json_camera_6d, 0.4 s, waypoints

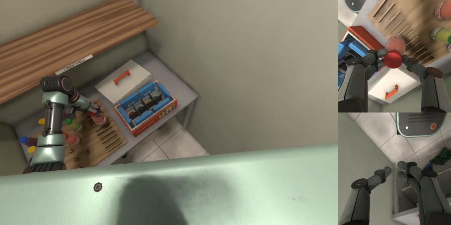R 224 286 787, -2 31 95, -99 9 -5, 12, tips 0 -15 146, 12 14 147, -12 14 147. L -387 2 731, 6 43 90, -99 -9 11, 25, tips 0 21 144, 12 -21 146, -12 -22 146. Base. Camera 1668, 0 -44 -90
{"right": {"position": [0.224, 0.286, 0.787], "rotation": [0.101, 0.948, -0.303, -0.995, 0.091, -0.047], "gripper": 0.012, "thumb": [0.000, -0.015, 0.146], "index": [0.012, 0.014, 0.147], "middle": [-0.012, 0.014, 0.147]}, "left": {"position": [-0.387, 0.002, 0.731], "rotation": [-0.124, 0.900, -0.419, -0.990, -0.086, 0.109], "gripper": 0.025, "thumb": [0.000, 0.021, 0.144], "index": [0.012, -0.021, 0.146], "middle": [-0.012, -0.022, 0.146]}, "base": [0.000, 0.000, 0.000]}

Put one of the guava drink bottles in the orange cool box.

{"right": {"position": [0.224, 0.286, 0.787], "rotation": [0.101, 0.948, -0.301, -0.995, 0.091, -0.047], "gripper": 0.012, "thumb": [0.000, -0.015, 0.146], "index": [0.012, 0.014, 0.147], "middle": [-0.012, 0.014, 0.147]}, "left": {"position": [-0.295, -0.078, 0.733], "rotation": [-0.107, 0.911, -0.399, -0.993, -0.074, 0.096], "gripper": 0.010, "thumb": [0.000, -0.010, 0.128], "index": [0.012, 0.004, 0.135], "middle": [-0.012, 0.004, 0.135]}, "base": [0.000, 0.000, 0.000]}
